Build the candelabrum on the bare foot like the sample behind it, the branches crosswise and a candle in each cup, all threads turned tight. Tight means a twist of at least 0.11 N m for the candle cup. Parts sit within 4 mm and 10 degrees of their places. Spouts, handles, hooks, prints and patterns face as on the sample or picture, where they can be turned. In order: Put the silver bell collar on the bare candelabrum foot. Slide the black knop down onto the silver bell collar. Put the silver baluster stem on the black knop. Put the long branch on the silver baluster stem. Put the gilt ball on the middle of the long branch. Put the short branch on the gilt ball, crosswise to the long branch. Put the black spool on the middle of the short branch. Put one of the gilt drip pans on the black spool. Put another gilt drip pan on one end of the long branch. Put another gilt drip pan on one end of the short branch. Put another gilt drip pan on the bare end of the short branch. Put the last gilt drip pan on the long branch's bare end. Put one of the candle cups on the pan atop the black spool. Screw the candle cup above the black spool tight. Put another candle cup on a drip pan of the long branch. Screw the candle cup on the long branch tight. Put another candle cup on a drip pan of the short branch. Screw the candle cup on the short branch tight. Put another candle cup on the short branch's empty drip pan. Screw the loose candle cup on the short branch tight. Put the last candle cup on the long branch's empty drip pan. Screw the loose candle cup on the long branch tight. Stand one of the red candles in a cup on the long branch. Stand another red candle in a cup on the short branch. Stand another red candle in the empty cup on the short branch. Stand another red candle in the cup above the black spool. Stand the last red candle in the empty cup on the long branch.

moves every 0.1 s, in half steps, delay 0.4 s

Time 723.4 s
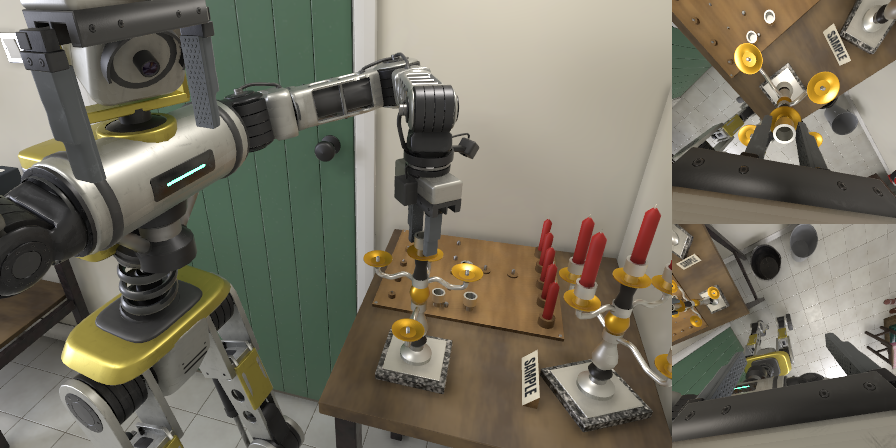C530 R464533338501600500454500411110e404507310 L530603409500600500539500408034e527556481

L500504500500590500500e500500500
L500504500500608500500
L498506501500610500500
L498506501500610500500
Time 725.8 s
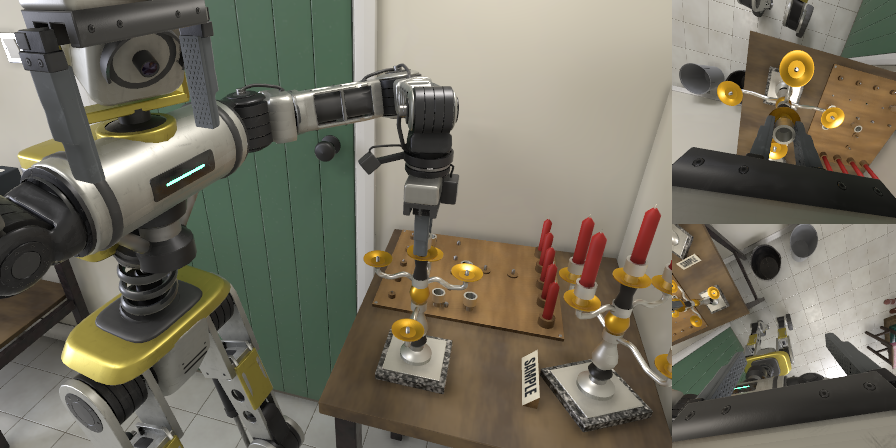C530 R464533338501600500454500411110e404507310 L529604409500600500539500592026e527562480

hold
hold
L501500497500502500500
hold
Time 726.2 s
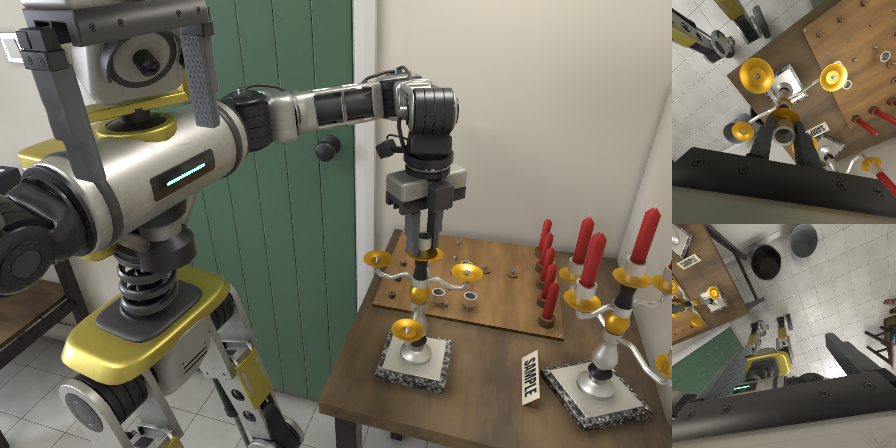C530 R464533338501600500455500411110e404507310 L529604409500600500593500537026e528563480

L501500497500502500514
hold
L500502500500500500500
hold
L500496500
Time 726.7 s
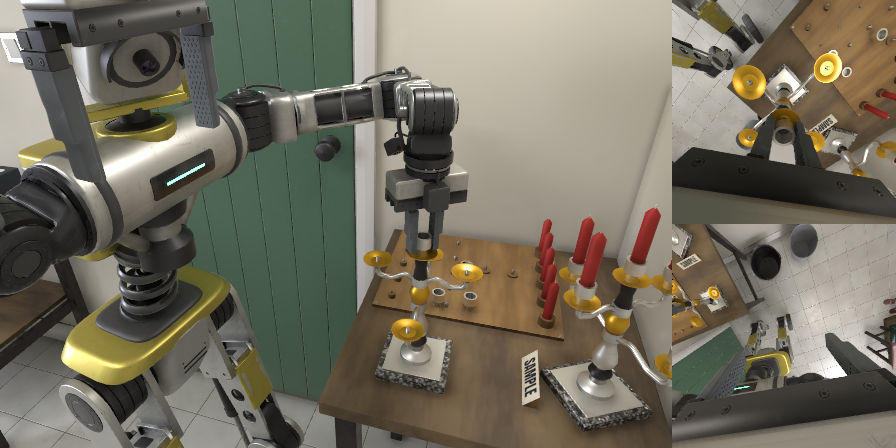C530 R464533338501600500455500411110e404507310 L529604410500600500597500526026e528563480

L500480500
L501462502500496500500
L502450508503480501500
L507450519504460502500
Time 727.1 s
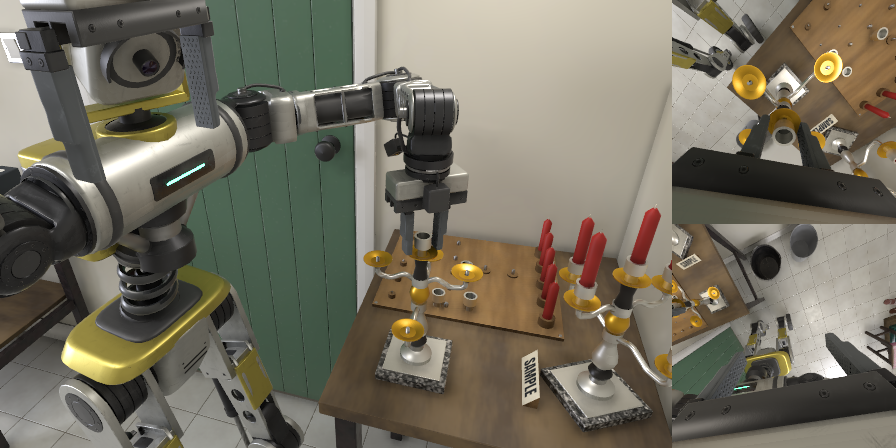C530 R464533338501600500454500411110e404507310 L529604409500600500597500526040e528563480

L514464538506442501500e489474523
L521484557507432503500e479474546
L525506571506420506500e473490559
L524524577505408509500e469506564
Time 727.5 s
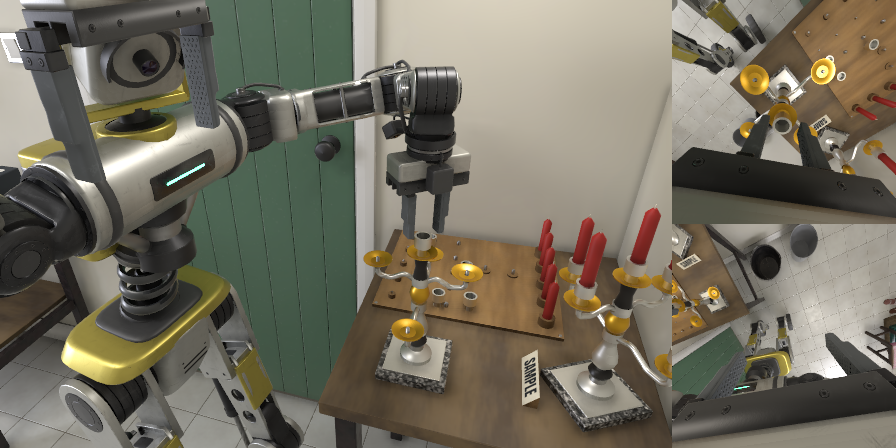C530 R464533338501600500454500411110e404507310 L530596411499600501594500535040e528560480

L521538572505404509500
L518544564504402510500
L515550559504402510500
L515554554501402509500
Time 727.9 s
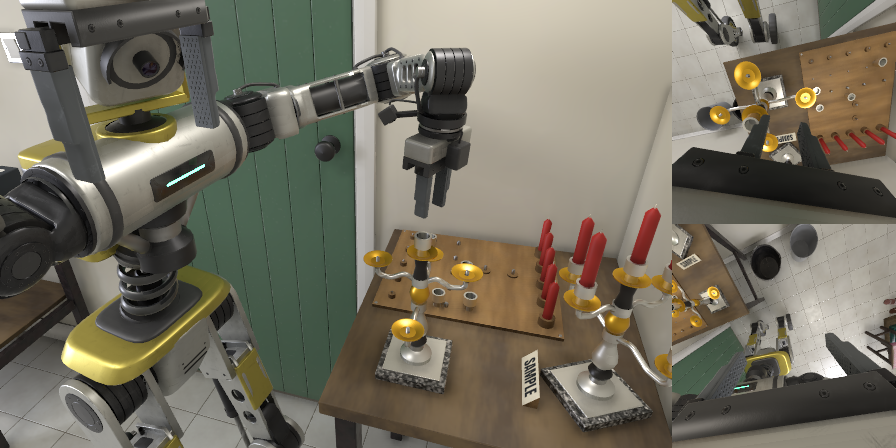C530 R464533338501600500455500411110e404507310 L534594423495600504561500579040e524556488

L513558548498404508500
L510562543496404509500
L510564539495402508500
L512566535494402506500
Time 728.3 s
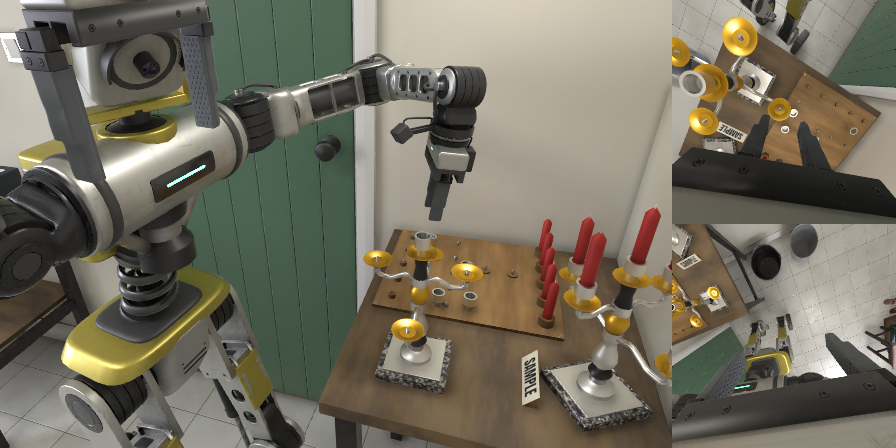C530 R464533338501600500455500411110e404508310 L538604437486599499493500600040e517560501

L512570528493404507500
L512576523491404505500
L512580516491402501500
L512584509490402499500
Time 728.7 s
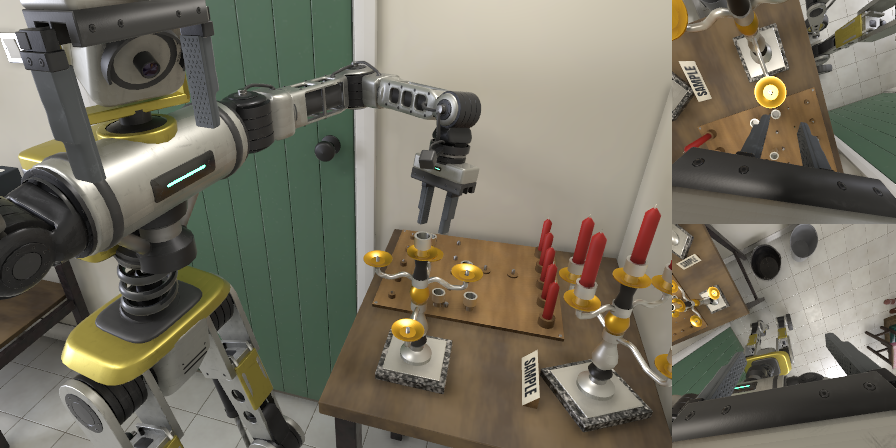C530 R464533338501600500455500411110e404508310 L541617446486598485428500570040e507565511

L514582496490410499500
L516574488492420498500
L513556480493438497500
L511538479494456499500
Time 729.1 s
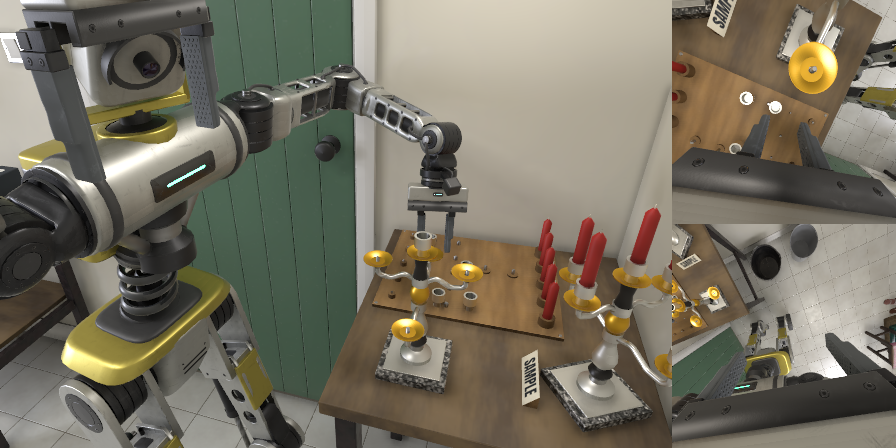C530 R464533338501600500454500411110e404508310 L543634451499596472400500505040e498567518

L508524483497472499500
L507514489499482498500e515500491
L503506493
hold
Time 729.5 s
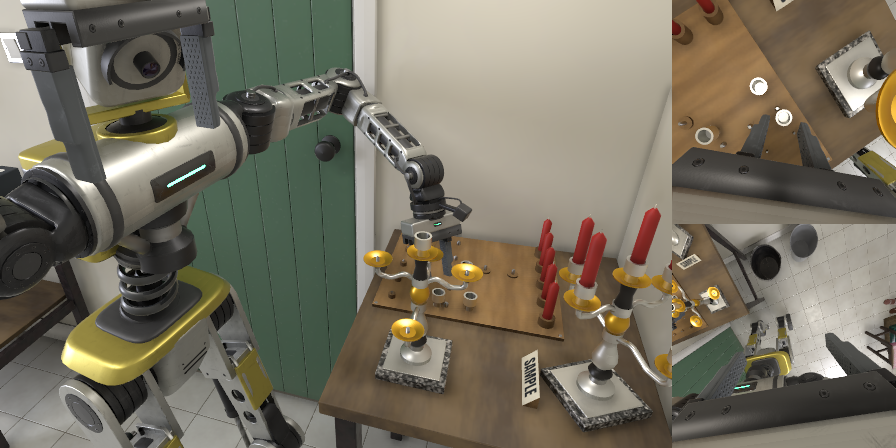C530 R464533338501600500454500411110e404508310 L546649448515594471411500454040e498569518

hold
hold
hold
L500512500500498500500
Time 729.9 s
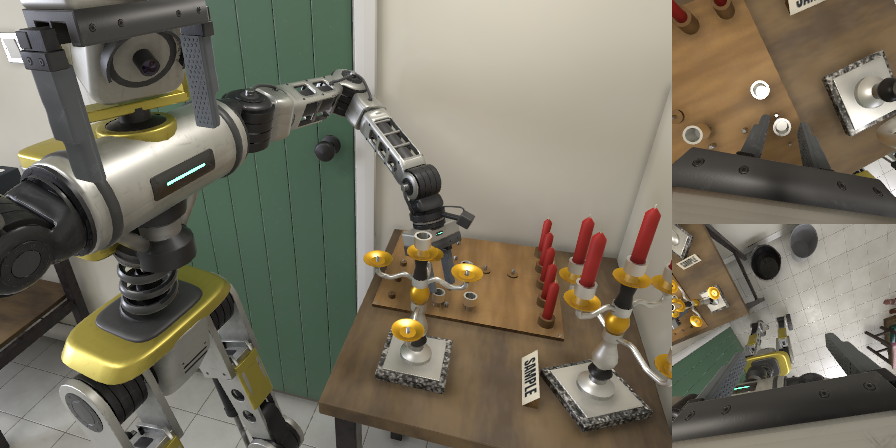C530 R464533338501600500455500411110e404507310 L547651446519594471417500444040e501569516

L501526502
L501532502
L498532501
L497526499
L500518500
hold
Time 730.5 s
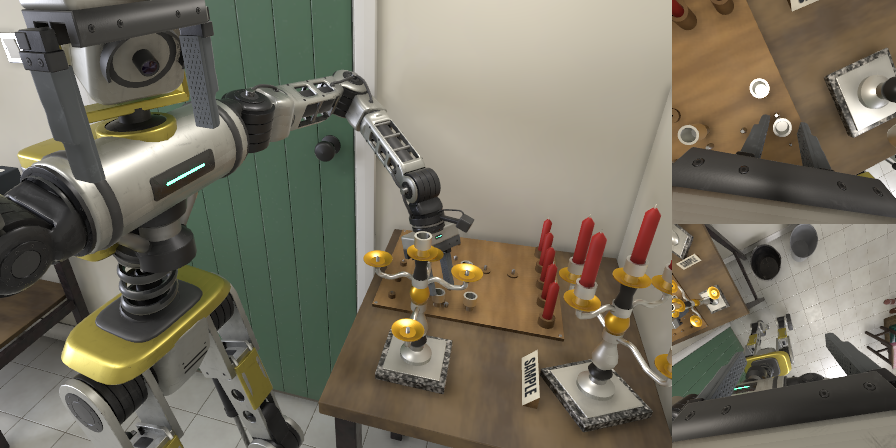C530 R464533338501600500454500411110e404507310 L547654446520594472418500443040e502570516

L500502500
L500500500500500500481
hold
hold
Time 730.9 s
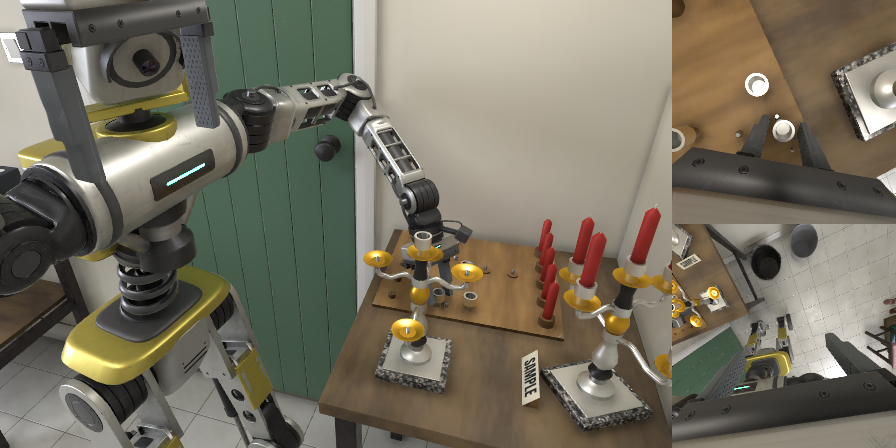C530 R464533338501600500454500411110e404507310 L547659446519594472418500443040e503572514

hold
L500500500500500500494
hold
hold
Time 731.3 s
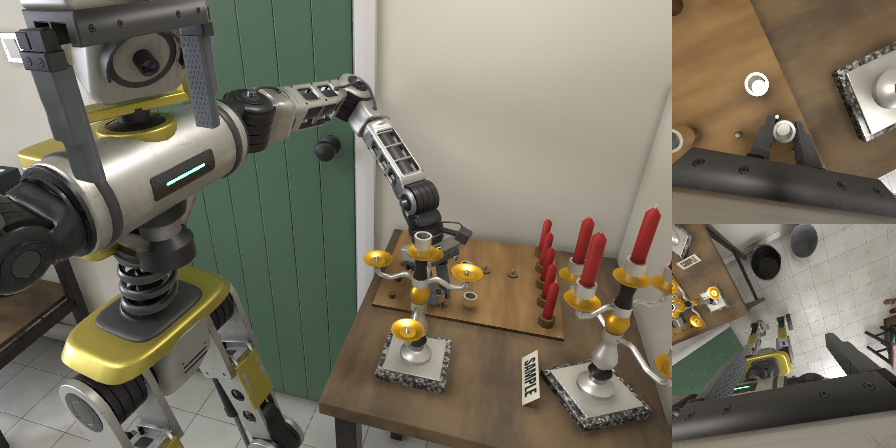C530 R464533338501600500455500411110e404507310 L547660446519594472418500443026e503572514

L500480500
L500456500
L502424499
L502402499
L502386496500492500500
L506380494500482500500
L509378492501474502500
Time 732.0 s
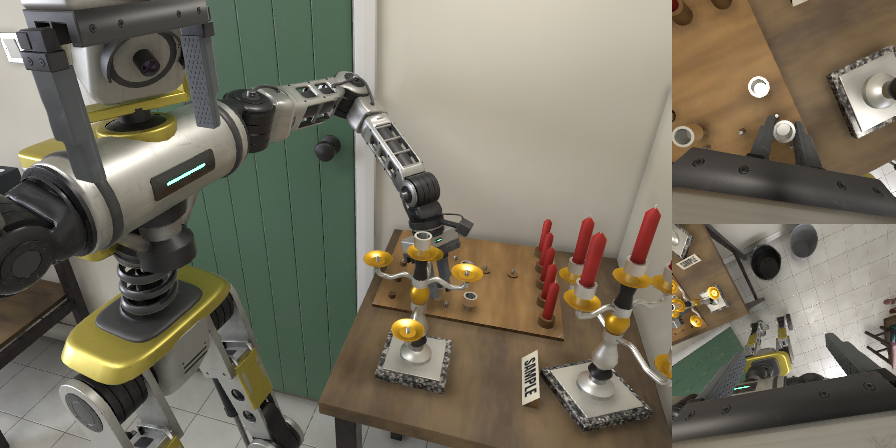C530 R464533338501600500454500411110e404507310 L547654446519594472418500443026e502571515

L509380488501470502500
L511382479500470500500
L512386469500468500500
Re500502500 L511400453500468500500e555476456
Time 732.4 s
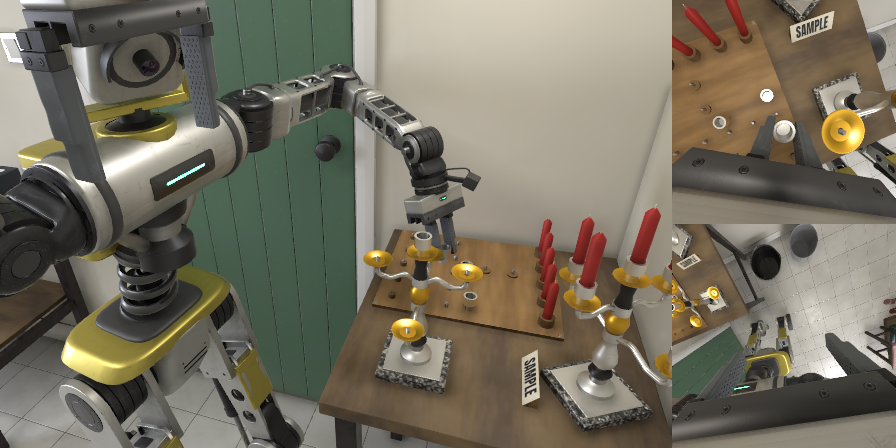C530 R464533338501600500454500411110e404507310 L548625445523594474425500434026e497566519

L506418437500470500500
L500442420500470500500
L490468403500468500500
L478490392500466500500
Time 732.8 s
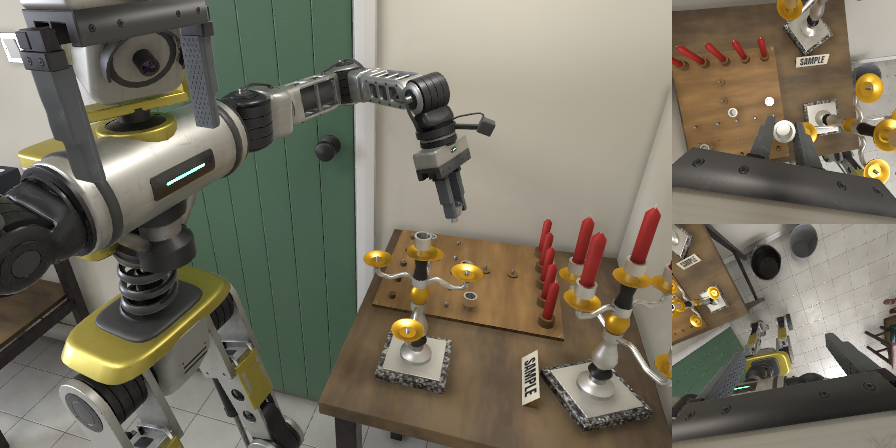C530 R464533338501600500454500411110e404507310 L550604440527594479440500420026e502564516

L464506388500466500500
L453522393500466500500e552484390
L445532400499466498500e540486386
L437542410499468498500e530496385
